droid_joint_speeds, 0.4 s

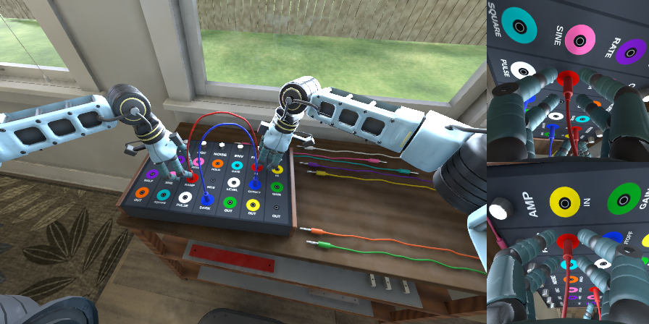R joints 92 15 -94 73 -79 74 56, 531 23 104, 0 26 -97, -100 0 0, 22, tips 19 -19 131, 19 19 131, -19 18 131, -19 -18 131. L joints 97 70 -99 113 -81 74 57, 451 244 104, 7 -25 -97, 96 27 0, 22, tips 19 19 131, 19 -19 131, -19 -18 131, -19 18 131. Torso joints 598. Base. Camera 131 15 536, 66 12 -75, 18 -98 0

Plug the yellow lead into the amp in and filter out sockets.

[0.05, -0.01, 0.03, -0.01, 0.03, 0.05, 0.00, 0.83, 0.000, 0.000, 0.000, 0.000, -0.003, 0.000, 0.000, 0.000, 0.000, 0.000, 0.000, 0.000, 0.04, 0.00, 0.05, 0.00, 0.05, 0.08, 0.01, 0.82, 0.000, 0.000, 0.000, 0.000, 0.003, -0.001, 0.000, 0.004, 0.000, 0.000, 0.000, 0.000, 0.000, 0.000, 0.000, 0.000]
